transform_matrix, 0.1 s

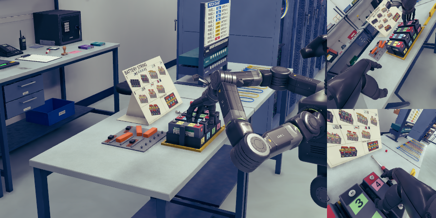R 650 19 96, 25 20 -95, 61 -79 0, 78, tips 12 14 124, 22 99 126, 4 115 124, -13 111 121, -37 77 111. L 366 369 196, 1 -1 -100, -98 18 -2, 76, tips 10 -18 125, 21 -102 125, 4 -115 124, -13 -111 121, -28 -80 109. Base. Camera -606 1686 792, 63 -71 -31, -74 -67 0
right matrix: 0.754 0.607 0.251 0.650 0.575 -0.794 0.195 0.019 0.318 -0.003 -0.948 0.096; gripper: 0.078; thumb: 0.012 0.014 0.124; index: 0.022 0.099 0.126; middle: 0.004 0.115 0.124; ring: -0.013 0.111 0.121; little: -0.037 0.077 0.111
left matrix: -0.175 -0.984 0.014 0.366 -0.984 0.175 -0.008 0.369 0.006 -0.016 -1.000 0.196; gripper: 0.076; thumb: 0.010 -0.018 0.125; index: 0.021 -0.102 0.125; middle: 0.004 -0.115 0.124; ring: -0.013 -0.111 0.121; little: -0.028 -0.080 0.109
base: 0.000 0.000 0.000

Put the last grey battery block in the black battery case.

right matrix: 0.752 0.613 0.242 0.645 0.582 -0.790 0.192 0.024 0.309 -0.004 -0.951 0.090; gripper: 0.088; thumb: 0.008 0.004 0.123; ring: -0.013 0.112 0.121; little: -0.037 0.078 0.111
left matrix: -0.176 -0.984 0.016 0.366 -0.984 0.175 -0.009 0.369 0.006 -0.017 -1.000 0.197; thumb: 0.010 -0.018 0.126; index: 0.021 -0.104 0.125
